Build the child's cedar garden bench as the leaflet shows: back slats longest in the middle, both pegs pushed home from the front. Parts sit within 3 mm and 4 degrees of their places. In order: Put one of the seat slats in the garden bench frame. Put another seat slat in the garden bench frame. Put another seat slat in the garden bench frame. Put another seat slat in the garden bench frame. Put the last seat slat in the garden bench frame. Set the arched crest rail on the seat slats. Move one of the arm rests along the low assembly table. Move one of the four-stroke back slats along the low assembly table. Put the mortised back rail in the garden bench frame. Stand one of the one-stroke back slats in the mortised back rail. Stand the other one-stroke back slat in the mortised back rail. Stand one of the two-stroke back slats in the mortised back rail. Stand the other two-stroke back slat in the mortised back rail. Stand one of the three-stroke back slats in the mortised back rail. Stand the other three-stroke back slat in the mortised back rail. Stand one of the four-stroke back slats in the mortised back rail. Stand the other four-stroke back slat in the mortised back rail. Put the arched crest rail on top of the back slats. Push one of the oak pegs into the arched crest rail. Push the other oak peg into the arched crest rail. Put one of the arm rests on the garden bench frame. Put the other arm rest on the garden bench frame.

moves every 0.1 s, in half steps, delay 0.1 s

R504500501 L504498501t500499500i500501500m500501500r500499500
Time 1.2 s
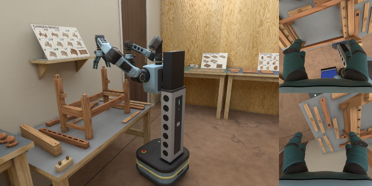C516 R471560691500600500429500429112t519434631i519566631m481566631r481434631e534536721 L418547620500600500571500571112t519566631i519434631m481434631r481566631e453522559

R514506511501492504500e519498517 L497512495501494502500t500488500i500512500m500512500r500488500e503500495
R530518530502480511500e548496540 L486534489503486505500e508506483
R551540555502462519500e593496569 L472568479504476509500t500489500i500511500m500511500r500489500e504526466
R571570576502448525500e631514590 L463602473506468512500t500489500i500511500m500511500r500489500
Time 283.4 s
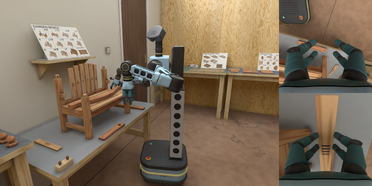C516 R428620706464593498540517590033t518477630i519526631m481526631r481476631e515603714 L478591516500600500483500401044t518530631i519470631m481470631r481530631e549562505

R517346576508496555500e543488547
R516344572510496554500e534486541
R515344569513496552500
R513342567513498552500
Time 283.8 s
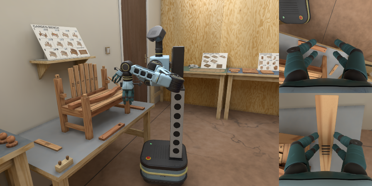C516 R430597718439579500531524592033t518477630i519526631m481526631r481476631e522601722 L478591516500600500483500401044t518530631i519470631m481470631r481530631e549562505

R511344566513498550500
R510346564513500550500
R509354560514500546500
R508368553512500544500
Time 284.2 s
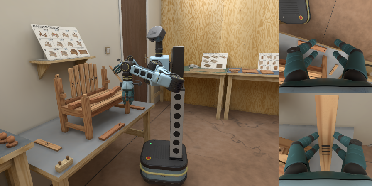C516 R431573728420560504524525594033t518477630i519526631m481526631r481476631e524598726 L478591516500600500483500401044t518530631i519470631m481470631r481530631e549562505

R508386547512500538500
R507400541511502533500e494482515
R505424530509502525500
R506452518
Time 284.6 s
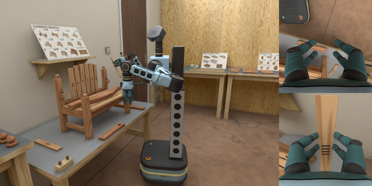C516 R431557734411545507519524595033t518477630i519526631m481526631r481476631e522595729 L478591516500600500483500401044t518530631i519470631m481470631r481530631e549562505

R504476509
hold
R502496500500500502500
hold
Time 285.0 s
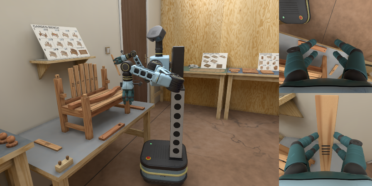C516 R431550736408539508518523596033t518477630i519526631m481526631r481476631e522594730 L478591516500600500483500401044t518530631i519470631m481470631r481530631e549562505

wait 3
R502500499
hold
hold
B500501499
R504500501 B500506498
B501512495
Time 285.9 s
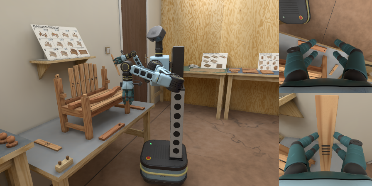C516 R431551736408539508518523596033t518477630i519526631m481526631r481476631e522594730 L478591516500600500483500401044t518530631i519470631m481470631r481530631e549562505

B501519493
B501525490
B501532487
B502537484
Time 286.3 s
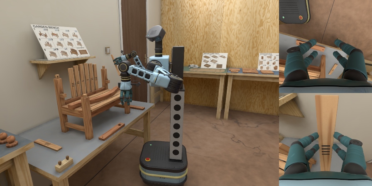C516 R432551732408539510520523595033t518477630i519526631m481526631r481476631e522594723 L474591511500600500481500402044t518530631i519470631m481470631r481530631e545562498

B503543483
B503548481
B503553478
B503558476
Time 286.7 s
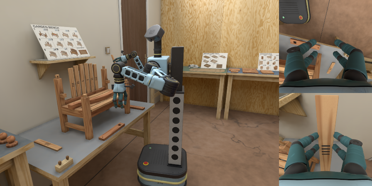C516 R434551721409539514525523594033t518477630i519526631m481526631r481476631e523594708 L465591498500600500477500403044t518530631i519470631m481470631r481530631e535562482

B504562475
Rt501520493i500466485 B504566474
B505568472
B505571471
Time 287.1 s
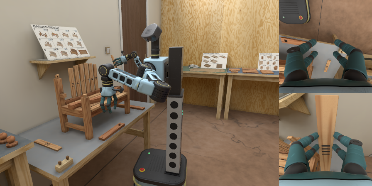C516 R435551707410539520530523592033t518477630i519526631m481526631r481476631e523594685 L452591483500600500471500404044t518530631i519470631m481470631r481530631e519562459

B505573470
B505574470
B505575469
B505575469
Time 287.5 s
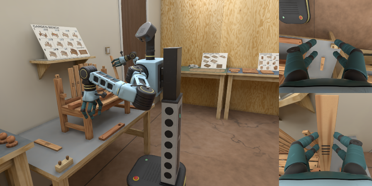C516 R435551685412539528539523589033t519477630i519526631m481526631r481476631e521594659 L431591460500600500462500408044t518530631i519470631m481470631r481530631e498562434

B505575469
B505574470
B505572471
B505570472
